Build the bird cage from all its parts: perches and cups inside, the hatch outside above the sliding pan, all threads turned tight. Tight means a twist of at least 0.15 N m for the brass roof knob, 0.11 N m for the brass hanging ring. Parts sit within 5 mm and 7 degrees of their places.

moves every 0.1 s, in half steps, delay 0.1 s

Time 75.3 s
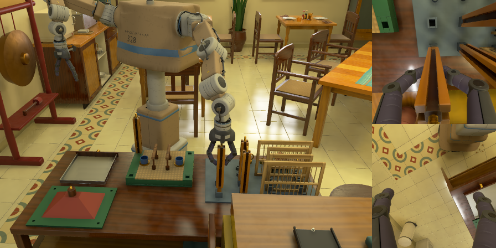C528 R348630632500600501584500445126t500426646i500574647e333537679 L531667496500600499600499495018t500517645i500482646e524579549

L422450530500500500500
L400480537500502500500
L391496538
L390498536e459494491
L395498535
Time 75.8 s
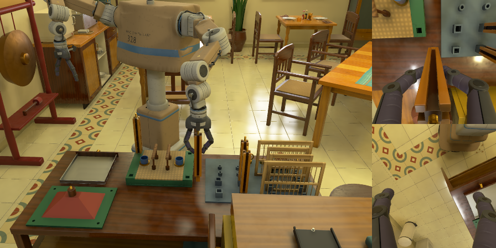C528 R348630632500600501584500445126t500426646i500574647e333537679 L507659503501600499600499494018t500517645i500482646e528569549

L393496537
L395498535501500502500
L393498537
L395498535
L395498535e411500504
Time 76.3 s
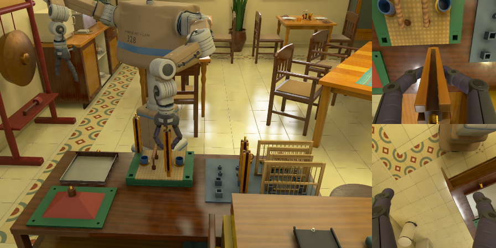C528 R348630632500600501584500445126t500426646i500574647e333537679 L478660511501600500600499494018t500517645i500482646e514569548

L392496535e403494514
L395498533
L398506529499502503500
L411516523
L429522519500500500500
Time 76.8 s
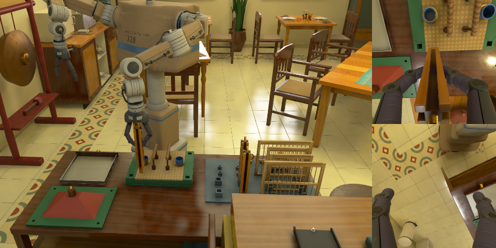C528 R347630632500600501584500445126t500426646i500574647e333537679 L450661519500600500600500494018t500517645i500482646e490570552

L453518511
L475508506
L495498503
hold
hold
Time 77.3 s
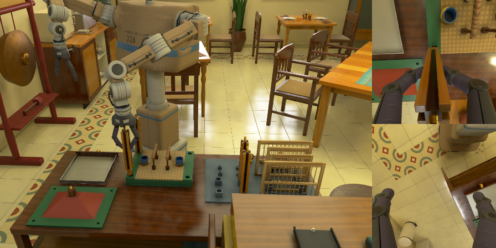C528 R347630632500600501584500445126t500426646i500574647e333537679 L439665520500600500600500494018t500517645i500482646e471578562

hold
hold
L510500508
L513502509
L511504510
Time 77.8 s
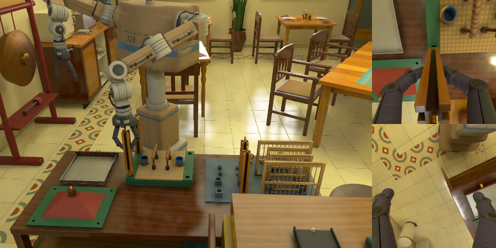C528 R347630632500600501584500445126t500426646i500574647e333537679 L440665520500600500600500494018t500517645i500482646e472578562

L510504508
L510506508
L508508509
L509510511
L509514511
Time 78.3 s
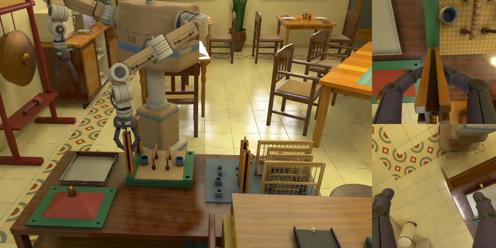C528 R347630632500600501584500445126t500426646i500574647e333537679 L440667520500600500600500494018t500517645i500482646e473578561

L508518509
L508522509
L508524509
L510526508
L510528508
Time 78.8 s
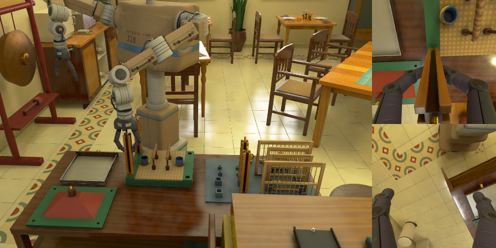C528 R347630633500600501584500445126t500426646i500574647e333537679 L441670521500600499600500494018t500517645i500483646e472580562

L508528509
L508528509
L508528509
L510528508
L511528510
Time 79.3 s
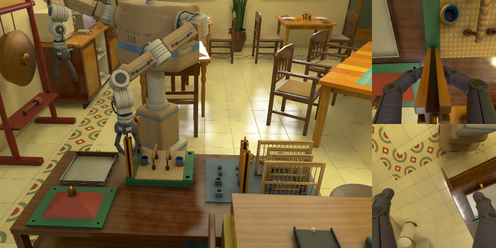C528 R347630632500600501584500445126t500426646i500574647e333537679 L441674521500600500600500494017t500517645i500483646e471584564

L511526510
hold
L510522508
L510514508
L509506506
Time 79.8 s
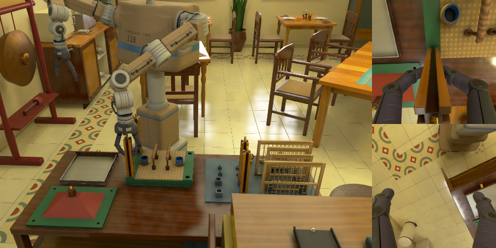C528 R347630633500600501584500445126t500426646i500574647e333537678 L440674521500600499600500494017t500517645i500483645e470585565

L507498507
L507496507
hold
hold
hold
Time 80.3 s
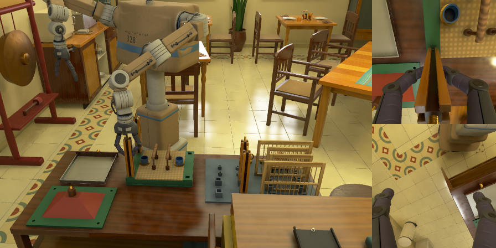C528 R347630632500600501584500445126t500426646i500574647e333537679 L440674521500600500600500494018t500517645i500482646e471584564

L506498510
hold
hold
hold
L508496509t500493497i500512495
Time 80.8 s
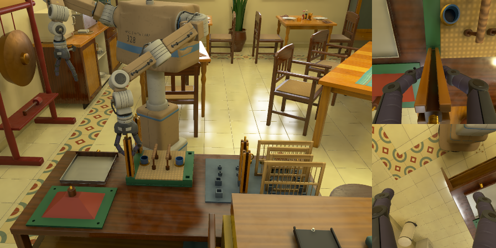C528 R347630632500600501584500445126t500426646i500574647e333537679 L440674521500600500600500494018t500517645i500483646e471584564

L508494509t500500499i500503498
L507492507t500508500i500493500
L507490507t500511501i500490501
Lt500511501i500490501
Lt500505501i500494501
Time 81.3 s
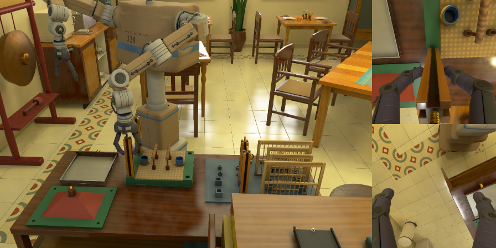C528 R347630632500600501584500445126t500426646i500574647e333537679 L440673521500600500600500494034t500526646i500475646e471583563

Lt500501500i500498500
hold
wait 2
L507470507
L507438507
L506410506e532432468
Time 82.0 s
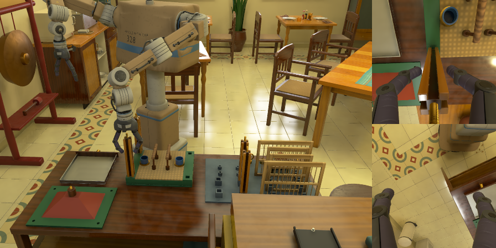C528 R347630632500600501584500445126t500426646i500574647e333537679 L440669521500600500600500494040t500529646i500472646e472581562

L509396506e532418473
L520394506e534416479
L536406508e543424482
L569442509502498499500e574446475
L599482507503496501500e600472470
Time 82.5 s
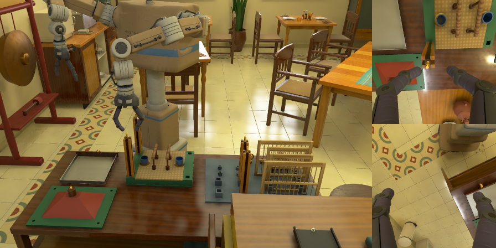C528 R347630632500600501584500445126t500426646i500574647e333537679 L445644521500600499600500494040t500529646i500472646e485560554

L614498504503496501500e609494474
L616500505502496499500e604498484
L615500506
L610498506500496500500
L610498506500496500500
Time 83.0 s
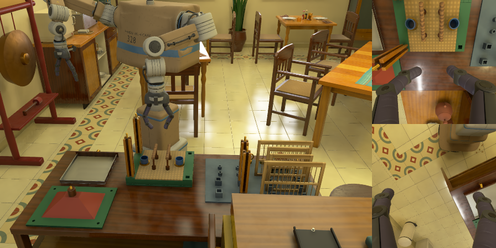C528 R348630632500600501584500445126t500426646i500574647e333537679 L475643522500600500600500498040t500529646i500472646e515555549

L612498505502496499500
L607498506502496499500
L600498505
L580498504499496498500
L557498504
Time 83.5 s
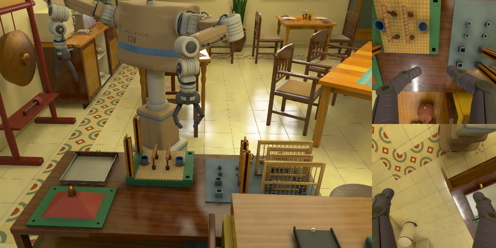C528 R348630632500600501584500445126t500426646i500574647e333537679 L503644523499600500600501501040t500529646i500472646e541557554

L530498502
L509496504502500499500
hold
hold
hold
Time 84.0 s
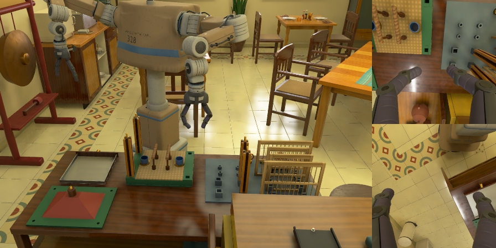C528 R348630632500600501584500445126t500426646i500574647e333537679 L508644523500600500600500502040t500529646i500472646e547558556

hold
L498496504
hold
hold
hold
B499502499
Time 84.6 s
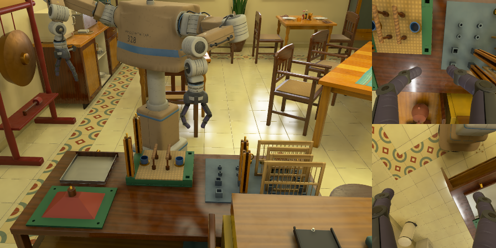C528 R348630632500600501584500445126t500426646i500574647e333537679 L508644523500600500600500503040t500529646i500472646e546558556

B496507498
B491515496
B486523494
B482531493
B478537491
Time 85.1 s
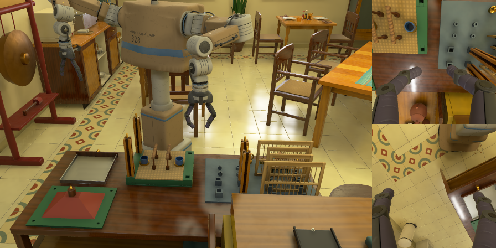C528 R355631634501600501583500444126t500426646i500574647e340537680 L514643522500600500600500501040t500529646i500472646e553558555

B476541490
L499498503 B474544489
B473546489
B473546488
B475544489
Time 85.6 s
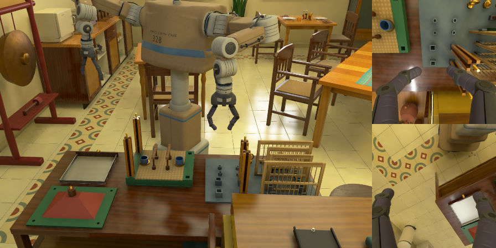C528 R382630636500600501581500441126t500426646i500574647e366537683 L536644519500600500600500497040t500529646i500472646e574558550

B476541490
B478536491
B483529493
B487522495
B492514496
